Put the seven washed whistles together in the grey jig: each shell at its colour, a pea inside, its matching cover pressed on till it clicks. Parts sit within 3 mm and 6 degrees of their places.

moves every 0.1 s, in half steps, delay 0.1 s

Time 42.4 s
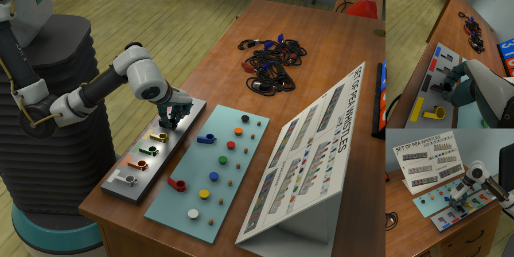C541 R484664443500600500557500582017t515530624i524563626m507561626r490542557l478541551e402650430

hold
hold
R501498502504500502500
R503502501506500503500
R502502499
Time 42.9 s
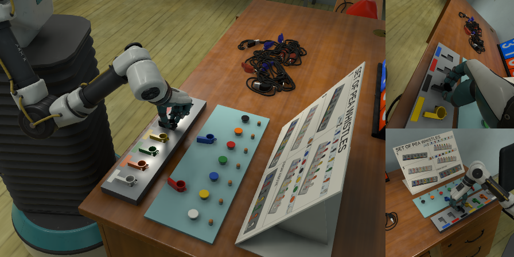C541 R483665443499600501556500583017t515530624i524563626m507561626r490542557l478541551e402650430

R498502501
R499504503
R499506503
R499504503
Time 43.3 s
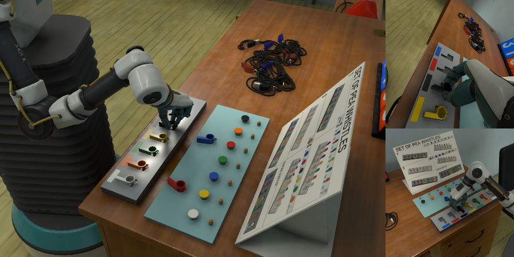C541 R484666443498600503557498582017t515530624i524563626m507561626r490542557l478541551e401649429

R498502501
R498500501
hold
R498498504
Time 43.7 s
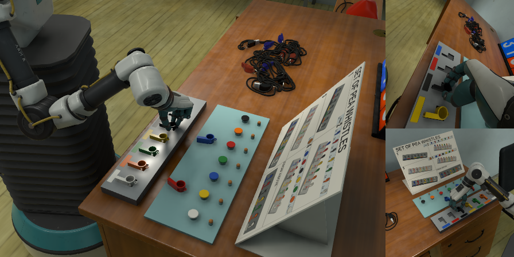C541 R484667443498600503557498582017t515530624i524563626m507561626r490542557l478541551e401649429

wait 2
R498496501t501504499i500498499m500498499
Rt501500500i500501500m500499500
R498494501t500498500i500502500m500502500
R499492503t500496500i500504500m500504500
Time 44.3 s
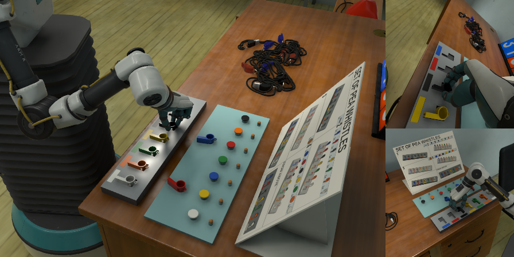C541 R484667443498600503557499582018t515529624i524563625m507562626r490542557l478541551e401649429

R500480500500502500500t500492500i500508500m500510500r500500502l500499501
R500470493t500494500i500506500m500509500r500500504l500499504
R502470468500508500500t500497500m500505500r500499503l500499503
R506478443499512498500r500499506l501499505
